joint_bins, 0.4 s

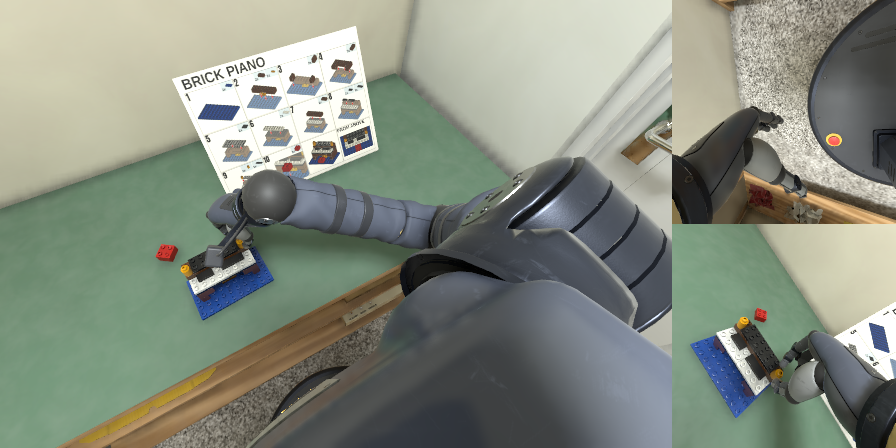R joints 17 30 -37 127 16 -86 33, 449 -116 902, 2 0 -100, 96 27 2, 10, tips 16 29 124, 16 64 125, 7 45 63, -10 43 56, -22 42 51. L joints -25 5 2 59 -1 -50 29, 32 271 460, -72 -21 -66, -53 -44 72, 96, tips 15 12 123, 21 -106 124, 4 -106 125, -13 -107 122, -28 -104 102. Torso joints 739. Base. Head -43 58. Camera 100 -47 1436, 38 -36 -85, -69 -73 0

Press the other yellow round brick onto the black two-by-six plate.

135 126 131 128 137 118 127 10 127 132 128 128 125 129 127 127 136 128 126 135 128 126 135 128 128 128 128 128 128 128 255 128 128 128 128 128 128 128 128 128 128 128 128 128 128 128 128 128 128 128 128 128
